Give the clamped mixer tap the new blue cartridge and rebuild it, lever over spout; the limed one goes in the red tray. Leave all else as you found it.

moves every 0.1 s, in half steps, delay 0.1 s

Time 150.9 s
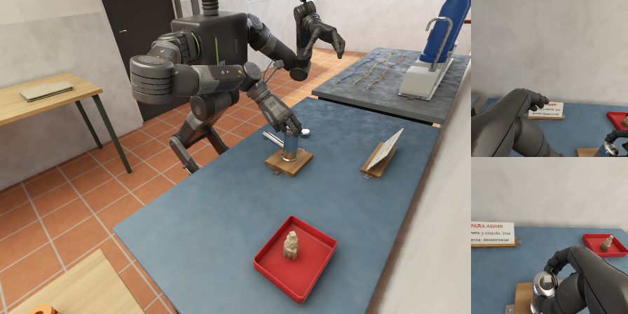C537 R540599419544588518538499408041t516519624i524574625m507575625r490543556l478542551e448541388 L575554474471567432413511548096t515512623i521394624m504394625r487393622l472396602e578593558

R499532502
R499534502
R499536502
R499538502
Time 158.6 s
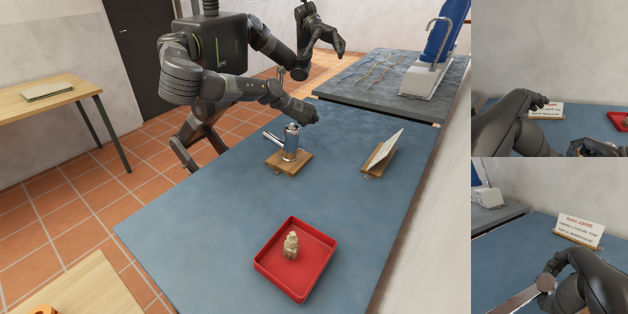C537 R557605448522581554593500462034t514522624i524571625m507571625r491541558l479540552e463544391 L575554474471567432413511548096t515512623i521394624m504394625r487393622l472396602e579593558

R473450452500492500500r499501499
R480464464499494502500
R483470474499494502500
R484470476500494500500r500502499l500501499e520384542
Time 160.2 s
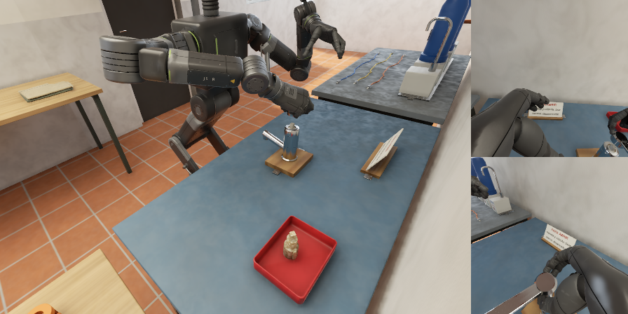C537 R541583419513581558597501477034t514523624i524571625m507572625r490543556l478542550e435529390 L575554474471567432413511548096t515512623i521394624m504394625r487393622l472396602e579593558

hold
R499502502
hold
hold
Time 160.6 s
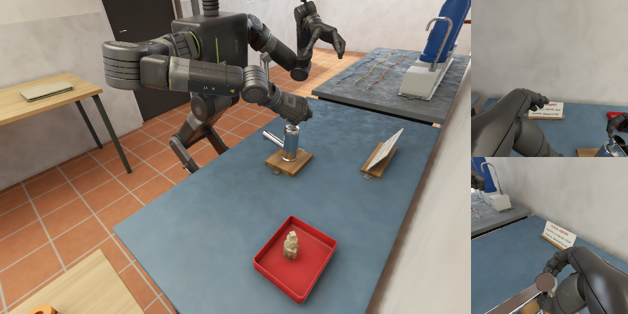C537 R540587419513580558597501477034t514523624i524571625m507572625r490543556l478542550e435532389 L575554474471567432413511548096t515512623i521394624m504394625r487393622l472396602e579593558

R502502501500496500500t506535488i497481495
R503504499500492500500
R504504499500490500500
R503506499501490498500e509506499
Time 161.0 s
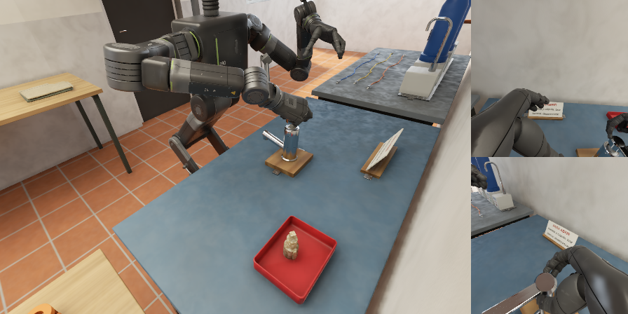C537 R541588418511580558598501481034t516522624i524571625m507571625r490543556l478542550e435533389 L575554474471567432413511548096t515512623i521394624m504394625r487393622l472396602e579593558

R502514501
R500520500500498500500
R499522502
R500516500t503535487m499484494
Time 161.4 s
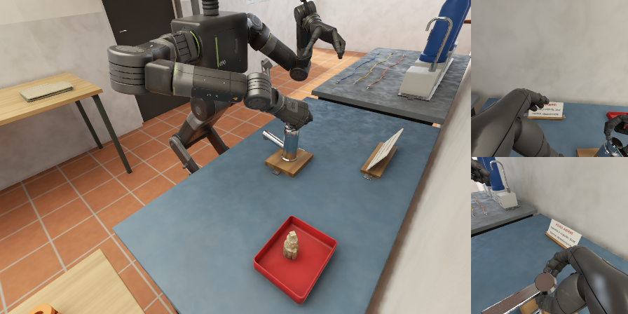C537 R541591418509580559599500485034t516522624i524571625m507571625r490543556l478542550e437535389 L575554474471567432413511548096t515512623i521394624m504394625r487393622l472396602e578593558

hold
R499502502
hold
hold
R502500501500498500500t504542481i497477492m499480492
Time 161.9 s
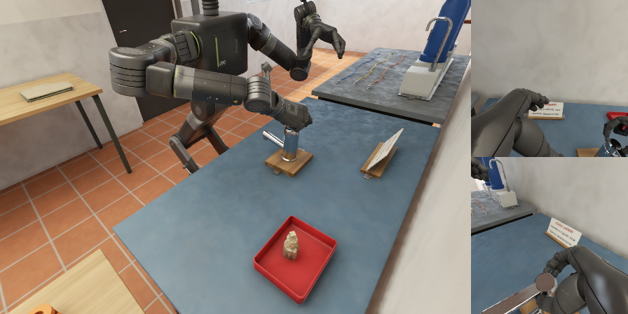C537 R541593418509580559599500484034t516522624i524571625m506571625r490543556l478542550e437536389 L575554474471567432413511548096t515512623i521394624m504394625r487393622l472396602e578593558

R502502501500496500500t504544480i497476492
R502504501500494500500m500479492
R502508501500494500500t504544480
R502514501499492502500
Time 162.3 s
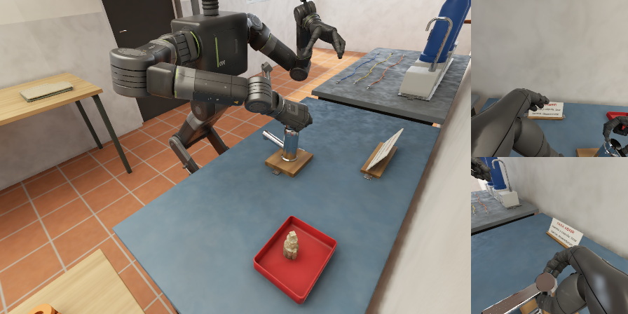C537 R541593418508580559599500487033t516522624i523570625m506571625r490543556l478542550e438536389 L575554474471567432413511548096t515512623i521394624m504394625r487393622l472396602e578593558

R501518503499494502500
R499522502499496502500
R499526502
R499528502
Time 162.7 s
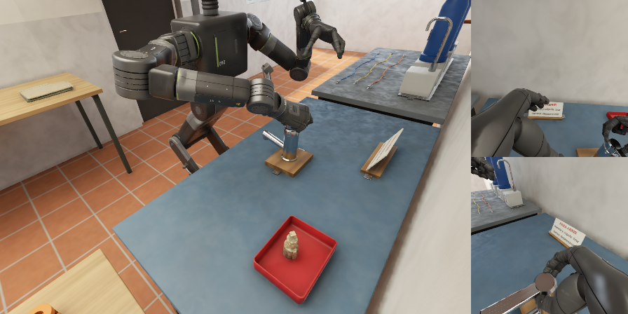C537 R541593418506580559600500490033t517522624i524570625m507570624r490543556l478542550e439538388 L575554474471567432413511548096t515512623i521394624m504394625r487393622l472396602e578593558

R499530504
R499532504
R499536504
R499538504
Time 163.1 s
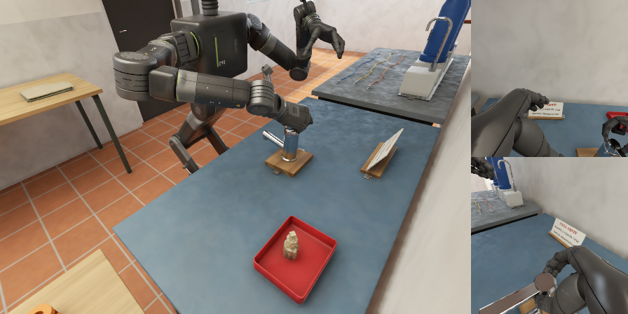C537 R541594418506580559600499491033t518521624i524570625m507569624r490543556l478542550e439538388 L575554474471567432413511548096t515512623i521394624m504394625r487393622l472396602e578593558

R499540504
R499542504
hold
Rt502546480i497478493
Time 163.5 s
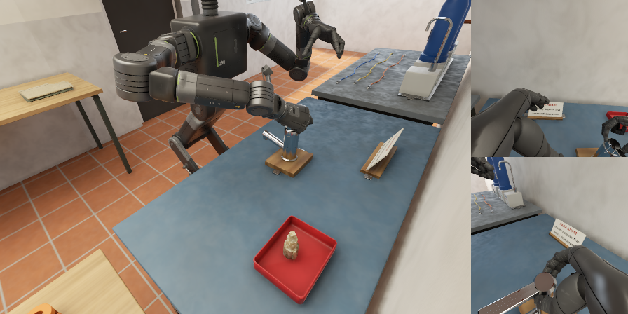C537 R541594418507580560600498491033t519520624i524569625m508569623r490543556l478542550e439539388 L575554474471567432413511548096t515512623i521394624m504394625r487393622l472396602e578593558

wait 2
R498528506t500542483i496481494m497484494
R498516506t500539486i496483495m498485495
R498506506t499536488i497484496m498486496
R499498504t500534489i498485496m499487496
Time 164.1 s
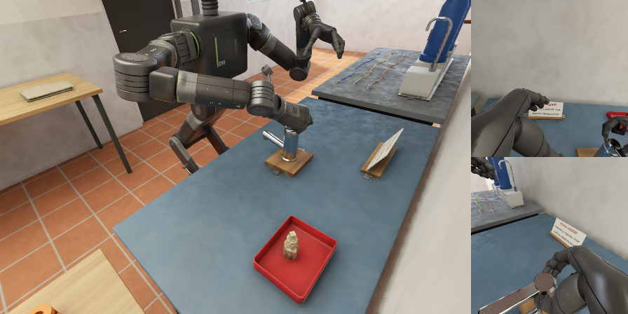C537 R541594418506580560600499491033t518521624i524569625m506569624r490543556l478542550e439539388 L575554474471567432413511548096t515512623i521394624m504394625r487393622l472396602e578593558

R499494504t500532490m499488496
R499492504t501531490i498485496
R499492502i498486496
R499492502t502530491
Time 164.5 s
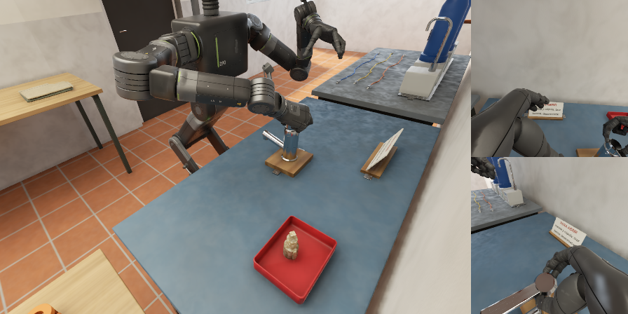C537 R541593418505580559600501491034t516521624i524570625m506570624r490543556l478542550e439538388 L575554474471567432413511548096t515512623i521394624m504394625r487393622l472396602e579593558

Rt503529491
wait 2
Rt501515497i499493498m500494498
Rt500500501i500499500m500499500
R499494502t500499500i500501500m500501500
Rt501499500i500502500m500501500
Rt501499499i500503500m500502500
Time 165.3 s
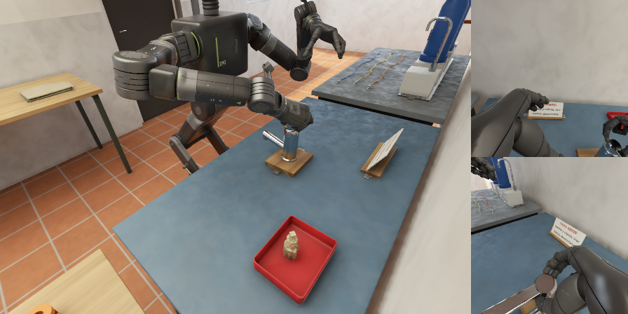C537 R541592418505580559600501491037t515519625i524570625m505571625r490543556l478542550e439538388 L575554474471567432413511548096t515512623i521394624m504394625r487393622l472396602e578593558

Rt501498500i500503500m500503500
R499496497t501492499i500508500m501509500r500498504l500498503e500494500
R499488491t500488500i500513500m501514500l500499503e496490501
R498478485t499487500i500515500m501515500r500498507l501498506e496490501
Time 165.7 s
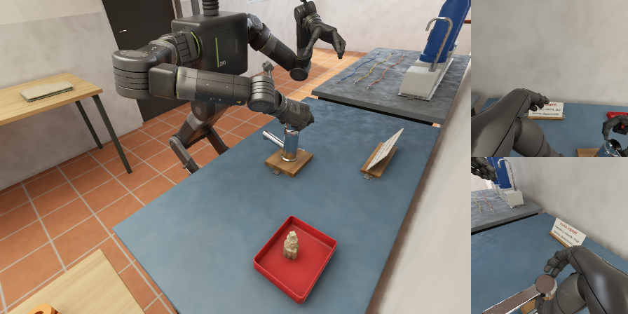C537 R541592418505580559600501491044t516516624i524575625m505575625r490543556l478542551e439537388 L575554474471567432413511548096t515512623i521394624m504394625r487393622l472396602e579593558

R496468480t499492500i500510500m500509500r500500504l501499503e491488501
R494456486r500500504l501498503
R490438491r500500502l500499503
R475430492r500500502
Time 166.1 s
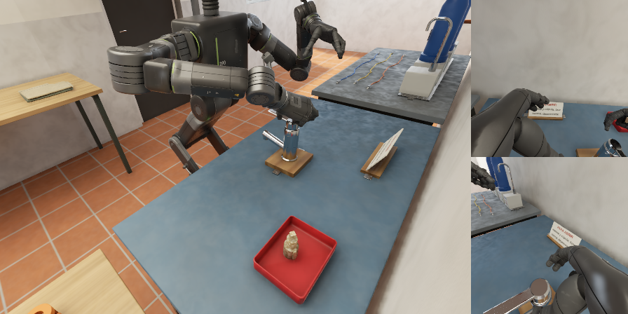C537 R540584415505580559600501491070t515504624i524589625m506589625r490541563l479539556e437535389 L575554474471567432413511548096t515512623i521394624m504394625r487393622l472396602e579593558

R458426487r500500502
R441428480l500500501
R433432479r500499501
R432436477r500499501e441490515
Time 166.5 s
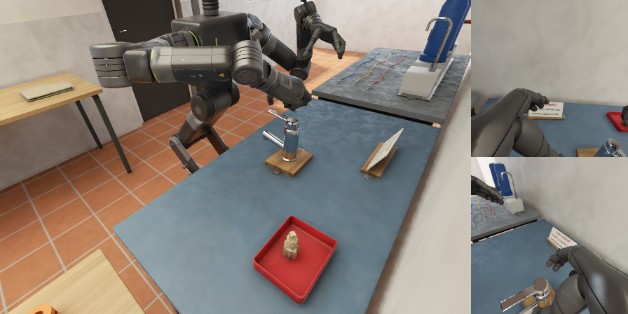C537 R533571412505580559600501491070t515504624i524589625m506589625r490541565l478539559e429531390 L575554474471567432413511548096t515512623i521394624m504394625r487393622l472396602e579593558

R435438480
R445446483
R456456486
R475474492
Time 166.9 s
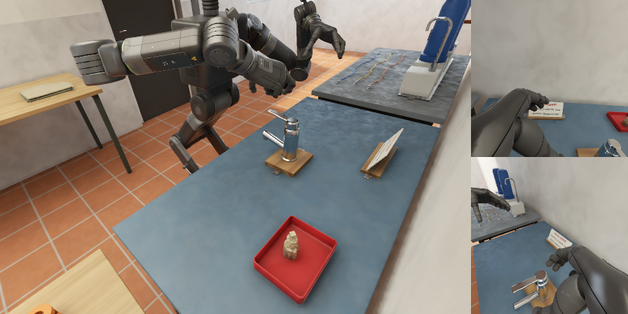C537 R519558407505580559600500491070t515504624i524589625m506589625r490540566l478539559e417530393 L575554474471567432413511548096t515512623i521394624m504394625r487393622l472396602e579593558

R490492497
hold
hold
hold
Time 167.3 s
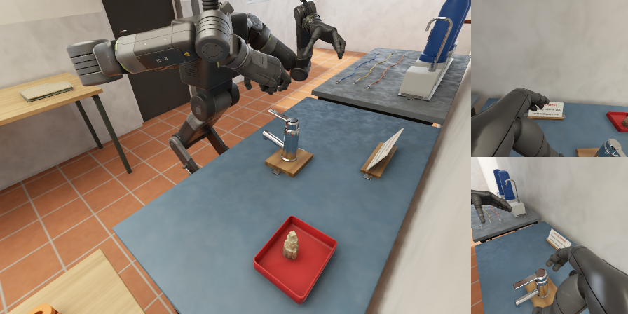C537 R517556406505580559600501491070t515504624i524589625m506589625r490540566l478539559e415531394 L575554474471567432413511548096t515512623i521394624m504394625r487393622l472396602e579593558

hold
hold
R501498503
hold
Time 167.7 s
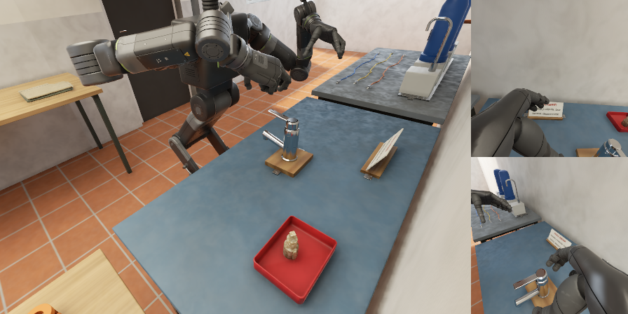C537 R517556407505580559600501491070t515504624i524589625m506589625r490540566l478539559e415531394 L575554474471567432413511548096t515512623i521394624m504394625r487393622l472396602e579593558

hold
hold
hold
hold
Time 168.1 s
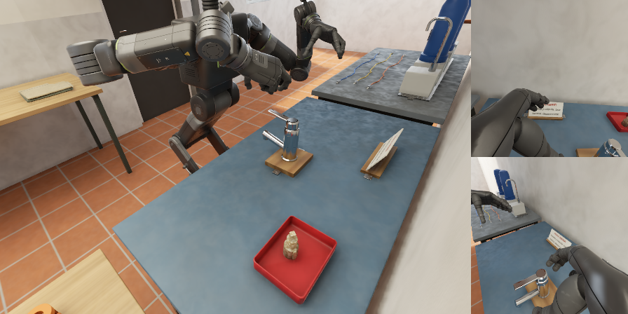C537 R517556407505580559600501491070t515504624i524589625m506589625r490540566l478539559e415531394 L575554474471567432413511548096t515512623i521394624m504394625r487393622l472396602e579593558

done
